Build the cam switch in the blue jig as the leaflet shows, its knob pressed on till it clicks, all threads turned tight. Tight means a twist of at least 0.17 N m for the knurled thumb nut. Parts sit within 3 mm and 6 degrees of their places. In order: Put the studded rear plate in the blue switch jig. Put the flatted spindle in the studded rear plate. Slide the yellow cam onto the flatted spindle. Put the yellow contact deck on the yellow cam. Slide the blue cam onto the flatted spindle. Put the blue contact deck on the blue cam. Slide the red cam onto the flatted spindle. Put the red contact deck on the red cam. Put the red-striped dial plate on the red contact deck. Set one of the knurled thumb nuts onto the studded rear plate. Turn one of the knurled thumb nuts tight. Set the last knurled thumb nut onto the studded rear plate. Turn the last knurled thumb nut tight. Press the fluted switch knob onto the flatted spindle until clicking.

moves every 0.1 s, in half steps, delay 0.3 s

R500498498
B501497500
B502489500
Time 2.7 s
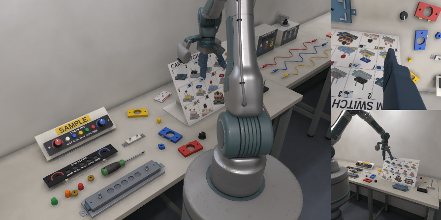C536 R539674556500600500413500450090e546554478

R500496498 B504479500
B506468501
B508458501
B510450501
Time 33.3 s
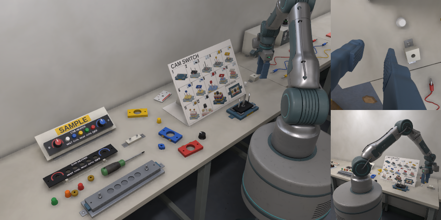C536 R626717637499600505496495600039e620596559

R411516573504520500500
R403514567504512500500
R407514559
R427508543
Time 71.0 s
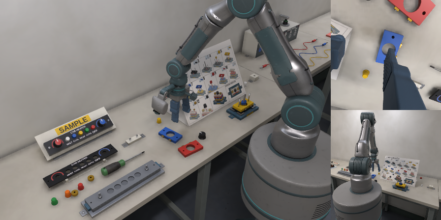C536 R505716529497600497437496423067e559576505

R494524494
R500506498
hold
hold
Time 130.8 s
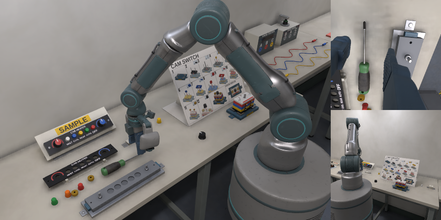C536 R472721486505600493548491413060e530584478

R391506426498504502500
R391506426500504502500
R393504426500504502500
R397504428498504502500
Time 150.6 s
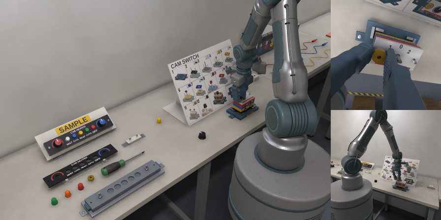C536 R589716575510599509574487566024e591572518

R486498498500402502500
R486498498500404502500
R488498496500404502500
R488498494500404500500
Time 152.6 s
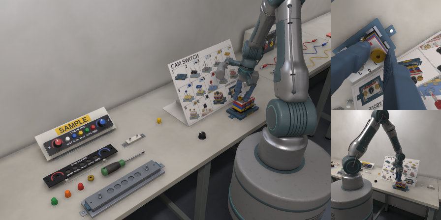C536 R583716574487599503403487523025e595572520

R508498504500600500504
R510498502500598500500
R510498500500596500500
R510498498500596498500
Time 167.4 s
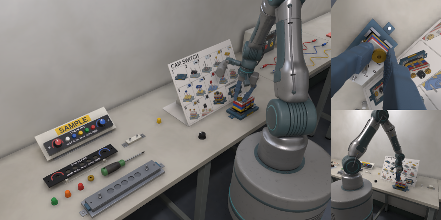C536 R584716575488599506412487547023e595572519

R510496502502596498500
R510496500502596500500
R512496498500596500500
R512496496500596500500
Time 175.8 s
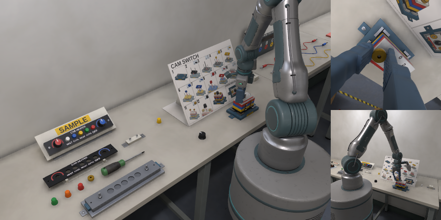C536 R588717576507599511553487584023e591572518

hold
hold
R500498502500482500510
R498498506500460500505
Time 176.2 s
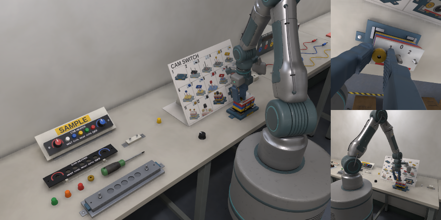C536 R589717575510599508577487562023e590572519

R496498506502432500500
R490498504500410500500
R488496502500402500500
R486498500500402500500
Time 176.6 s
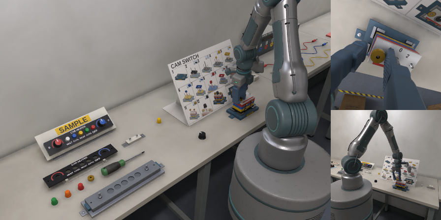C536 R589717576508599510563487576029e591572519

R486498496500404502500
R486498494500404502500
R488496494500404502500
R488498492500402500500
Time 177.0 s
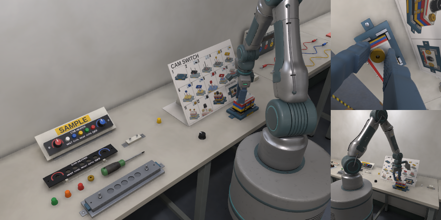C536 R586717577499599513489487599028e593571518

R488498490500400500500
R490498486500394502500
R494496484500386502500
R498496486500404500500
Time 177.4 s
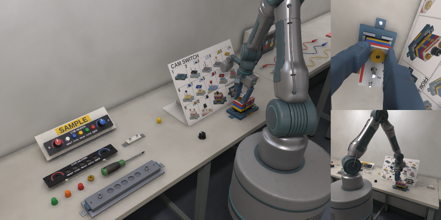C536 R584717576492599509433487573028e594572519

R500498490500450500500
hold
hold
R498496498500500500500
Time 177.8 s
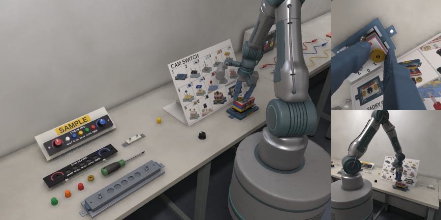C536 R583717573487599501401487509028e595572520

R500496500500508500486
R500498502500524500500
R502498504500552500500
R504498506500586500500
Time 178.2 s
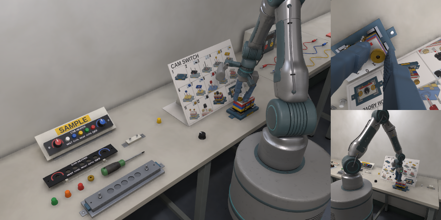C536 R583716573487599501401487511028e595572520

R506496508500606500500
R506496506500606500500
R508496504502598498500
R506496502502572498500
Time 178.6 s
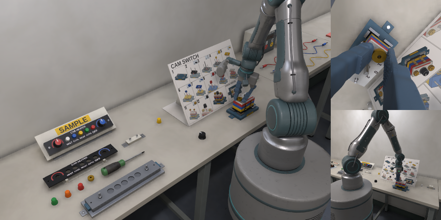C536 R584717575489599507417487554023e595572520

R504496500500546500500
R502496500500534500500
R502496500500530500500
R502496498500530500500
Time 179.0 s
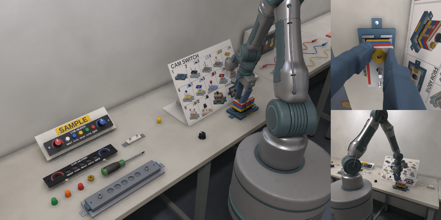C536 R585717576495599512464487592023e594571518

R504496498500532500500
R504496498502532500500
R504496498500542500500
R508496498500566500500
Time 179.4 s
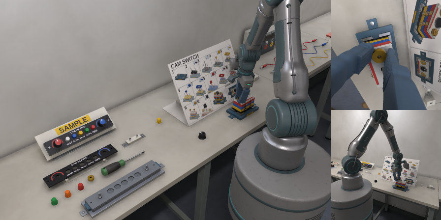C536 R586717576498599513486487598023e593571518

R510496496500588498500
R510496494500600498500
R510496492502604498500
R506496494502576500500
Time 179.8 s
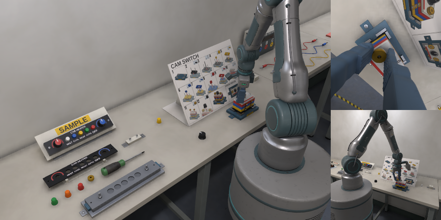C536 R588717576503599512526487596023e592571518

R502496496502534500500
hold
hold
R500496502500482500510
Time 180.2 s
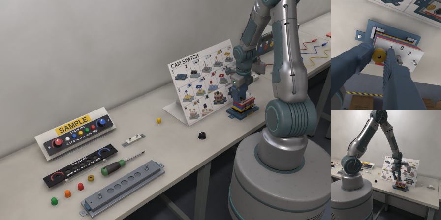C536 R589717575510599508577487563023e591572519

R498496504500460500506
R494496506500432500500
R492498504500410500500
R488498502500402500500
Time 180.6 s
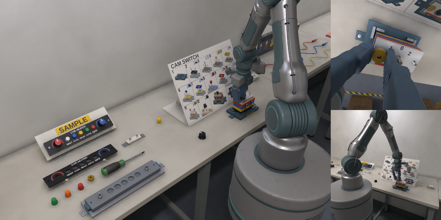C536 R589716576509599509568487572029e591572519

R486498500500402500500
R486498498500404502500
R488498494500404502500
R488498492500404502500
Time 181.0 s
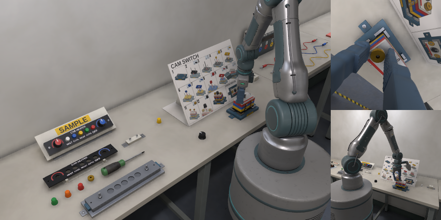C536 R587717577502599512515487598029e592572518

R488498490500402502500
R488498490500398500500
R490498488500394500500
R494496484500388502500
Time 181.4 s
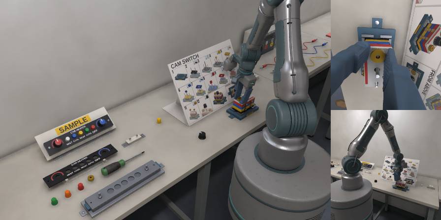C536 R585717576493599511447487584029e594571519

R498496486500404502500
R500498490500448500500
hold
hold
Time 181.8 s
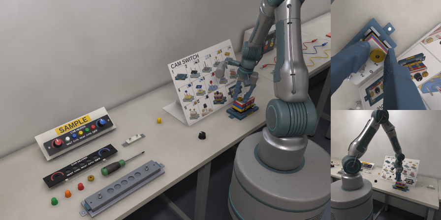C536 R583716574487599503403487522029e595572520

hold
R500496500500518500486
R502496502500540500500
R504496506502566500500
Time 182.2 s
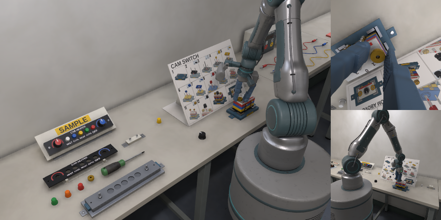C536 R583717573487599501401487508029e595573520

R504498506502588500500
R504498508500598500500
R506498506500596500500
R506498504500572500500
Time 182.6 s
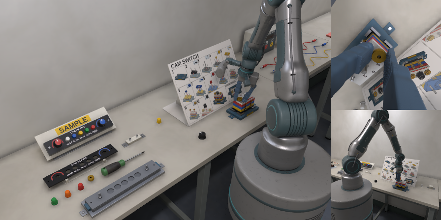C536 R584717575488599506411487543023e595572520

R504498502502546500490
R502498500502534500500
R502498500500532500500
R502498500500532500500
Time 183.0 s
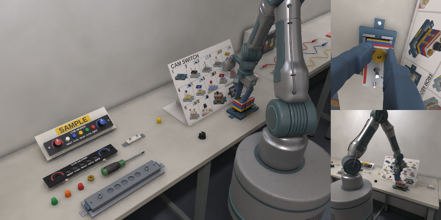C536 R585717576493599511451487586023e594571518

R498498498502490500500
hold
R498498498500488500500
hold
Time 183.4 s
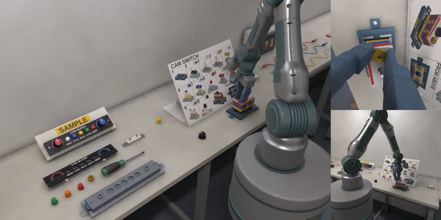C536 R586717576496599512469487594023e593571518

hold
R502498500502522500500
R504498500502544500500
R504498500500552500500
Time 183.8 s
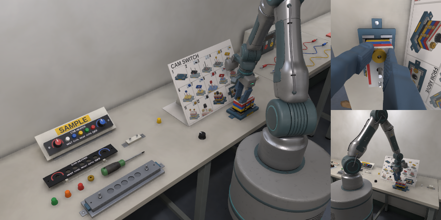C536 R585717576495599512460487591023e594571518

R504498500500548500500
R504498500502530500500
R502498500502514500500
hold
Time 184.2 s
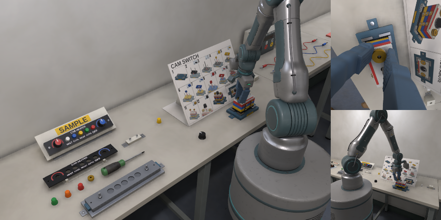C536 R586717576498599513487487598023e593571518

hold
R500498500500502500510
R500498502500502500508
R500498502
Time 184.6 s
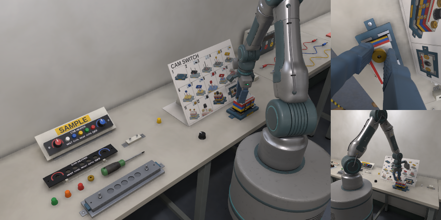C536 R586717576500599513496487599023e593571518

hold
hold
hold
hold
